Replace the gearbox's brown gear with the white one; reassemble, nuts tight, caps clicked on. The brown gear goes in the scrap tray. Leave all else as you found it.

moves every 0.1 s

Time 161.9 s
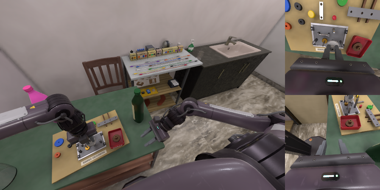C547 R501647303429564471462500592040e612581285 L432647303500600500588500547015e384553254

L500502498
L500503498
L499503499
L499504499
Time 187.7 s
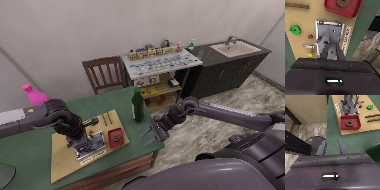C547 R501645303429564471462500592040e612580285 L428651301500600500547500412025e384545254

L499509498
L500504498501500500500
hold
hold
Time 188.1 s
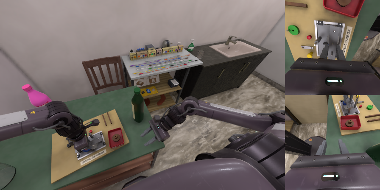C547 R501645303429564471462500592040e612580285 L428653301500600500547500412025e384546254

hold
L500500499500500500515
hold
hold
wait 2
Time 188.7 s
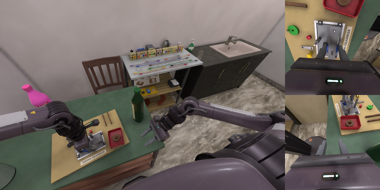C547 R501645303429564471462500592040e612580285 L428653301500600500547500412040e385546254

hold
L499495499
L499487499
L496481500500498499492
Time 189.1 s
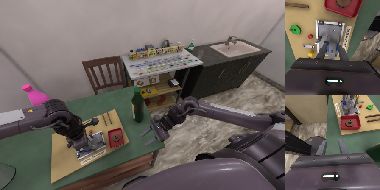C547 R501645303429564471462500592040e612580285 L428649301500600500547500412040e384545254

L490479502500495500500
L479484506500490500500e496492492
L465492510500483500500e494495489
L454500513500479500500
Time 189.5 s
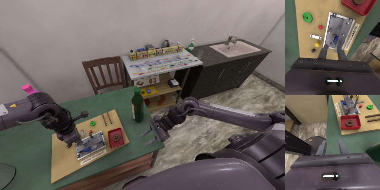C547 R501645303429564471462500592040e612580286 L416644305500600500564500423032e382541249

L449504515500477500500
L451511514500477500500
L455522513500478500500
L464527510500482500500
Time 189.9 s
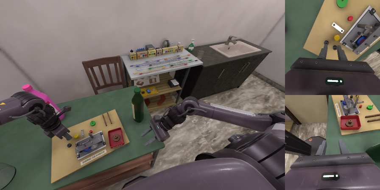C547 R501645303429564471462500592040e613580286 L396651311500600499586499449032e380546247

L477525506501487500500
L489518503501493501500
L496511500
L500506499e502501505
